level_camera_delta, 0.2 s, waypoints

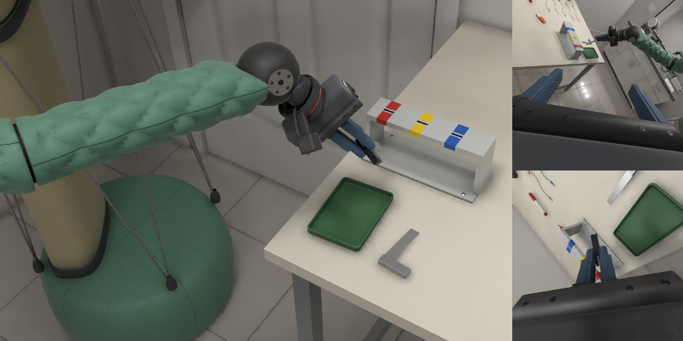R 91 787 859, 63 77 8, -75 63 -20, 9. L 47 569 1392, 7 41 -91, -87 -42 -25, 110. Camera 1736, -6 69 72, 100 9 0

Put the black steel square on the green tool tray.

R483536474522514492491 L500500500
